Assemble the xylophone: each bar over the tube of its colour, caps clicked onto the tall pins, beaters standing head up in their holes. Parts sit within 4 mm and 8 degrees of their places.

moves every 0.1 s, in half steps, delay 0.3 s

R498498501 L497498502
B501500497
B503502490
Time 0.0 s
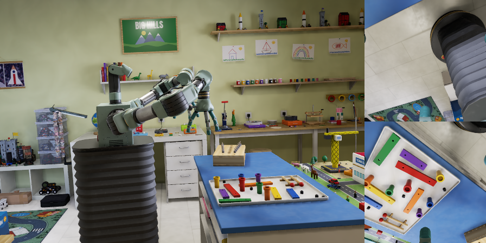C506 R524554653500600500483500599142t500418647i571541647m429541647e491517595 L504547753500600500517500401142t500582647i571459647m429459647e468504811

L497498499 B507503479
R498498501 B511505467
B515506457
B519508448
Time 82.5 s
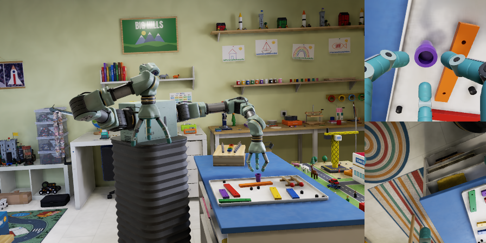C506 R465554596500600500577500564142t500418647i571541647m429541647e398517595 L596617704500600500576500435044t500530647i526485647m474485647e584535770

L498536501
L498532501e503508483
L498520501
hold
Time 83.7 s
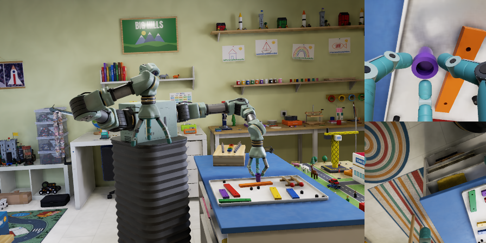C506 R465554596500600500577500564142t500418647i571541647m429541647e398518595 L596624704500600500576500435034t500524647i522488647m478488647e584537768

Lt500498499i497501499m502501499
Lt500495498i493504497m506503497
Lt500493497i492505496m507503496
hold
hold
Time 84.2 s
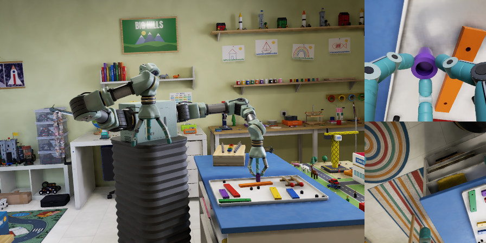C506 R465554596500600500577500564142t500418647i571541647m429541647e398518595 L596624704500600500576500435029t500522647i520488647m481489647e584537768

L497476502t500495498
L495456511i492505497
L487444545500504500500
L480448584500512500500
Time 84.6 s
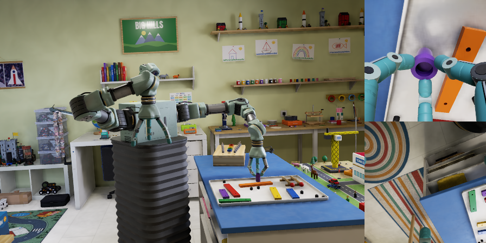C506 R465554596500600500577500564142t500418647i571541647m429541647e398518595 L596624704500600500576500435028t500521646i520488646m482489646e584537768

L470458617500522500500t500494498m507504497
L468464631500532500500i492506496
L467470636500538500500i491506496
L468474635501540502500t500493497i490507495m508505496
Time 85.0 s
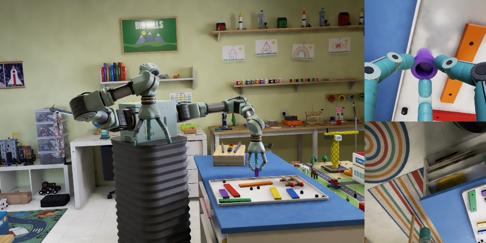C506 R465555595500600500577500564142t500418647i571541647m429541647e398518595 L594616712500600500574500432028t500521646i520488647m482489646e581535781

L467476633501542502500t500492497m509505496
L467474633503542501500e411552618
L466474635502544499500
L465474637502544499500
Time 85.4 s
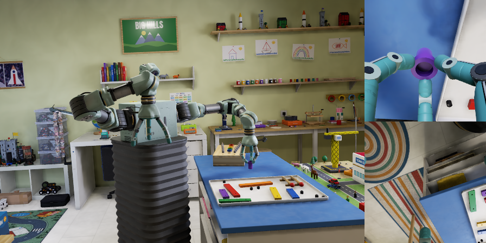C506 R465554596500600500577500564142t500418647i571541647m429541647e398518595 L590611734500600499558499419027t500521646i520489646m482490646e569542804

L467474636502544499500
L467474636501544502500e389518582
L468474635503544501500e390504572
L466474635501544502500e388496564
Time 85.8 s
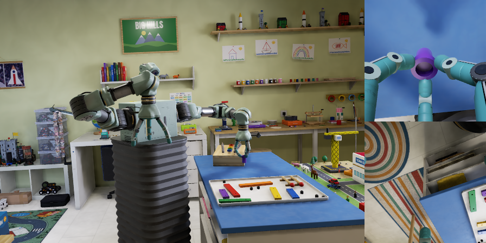C506 R465554596500600500577500564142t500418647i571541647m429541647e398517594 L585607757500600499536499407027t500521646i520489646m482490646e552550823

L466474635502542499500
L466474635500542500500
L467476636502542499500e388464542
L468478635502540499500e394462533
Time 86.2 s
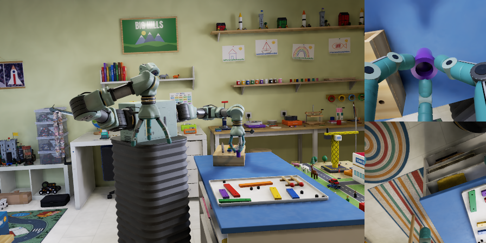C506 R465554596500600500577500564142t500418647i571541647m429541647e398517594 L580603779500600499512499401027t500521646i520489646m482490646e532550835

L467486633502532499500e403466525
L469498625500524500500e413474518
L476516596501514502500e442490510
L484528559e469506504
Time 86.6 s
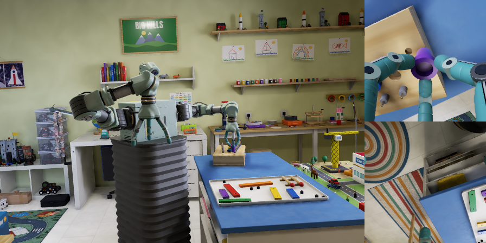C506 R465554596500600500577500564142t500418647i571541647m429541647e398517594 L575600802500600499489499401027t500521646i520489646m482490646e513544841

L492530527
hold
hold
hold
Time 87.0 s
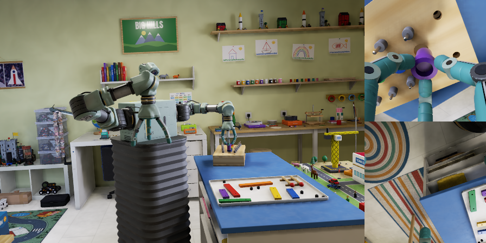C506 R465554596500600500577500564142t500418647i571541647m429541647e399518594 L571603817500600500481499402027t500521646i520489646m482490646e506544843

hold
L498500501498500497500
L500506500495500496500
L500516500
L497528499
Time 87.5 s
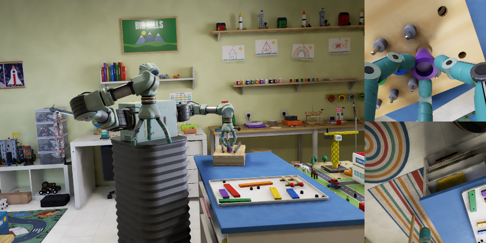C506 R465554596500600500577500564142t500418647i571541647m429541647e399518594 L571604818499600500481500402027t500521646i520489646m482490646e505544843

L497536499
L497538499
L498532501
L498526501e499522498
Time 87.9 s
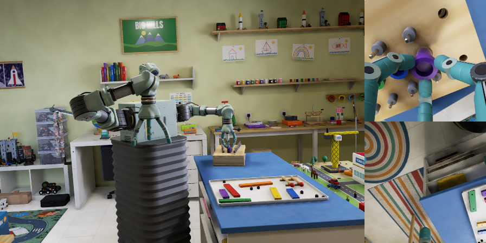C506 R465554596500600500577500564142t500418647i571541647m429541647e399518594 L571608818501600498481498402027t500521646i520489646m482490646e504547843

hold
L497506499
hold
L497498499
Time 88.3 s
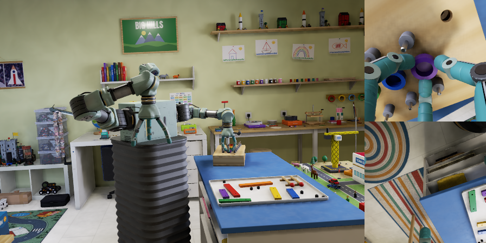C506 R465554596500600500577500564142t500418647i571541647m429541647e399517594 L571614818501600498481498402027t500521646i520489646m482490646e504550842

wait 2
Lt500496498i495504498m504502498
Lt500501500i499500500m501500500
Lt500502500i501499500m499499500
Lt500503500i502499500m498499500
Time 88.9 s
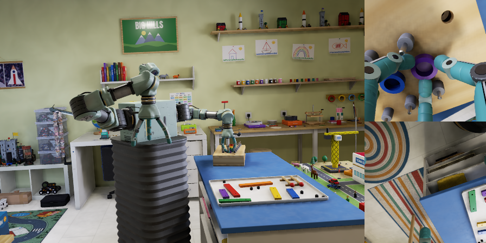C506 R465554596500600500577500564142t500418647i571541647m429541647e399518594 L571614817501600498481498402027t500521646i520489646m482490646e504550842

Lt500503500i503498500m497498500
Lt500505500i505497500m495497500
Li503498500
Lt500503500
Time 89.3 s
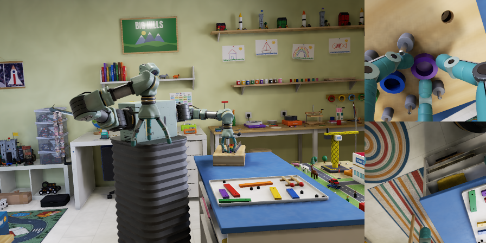C506 R465554596500600500577500564142t500418647i571541647m429541647e399518594 L571614817501600498481498402033t500524647i522488647m480489646e504550842

Lm498499500
Lt500501500
L498486501
L497464499
L501438487t500508500i507496500m493496500
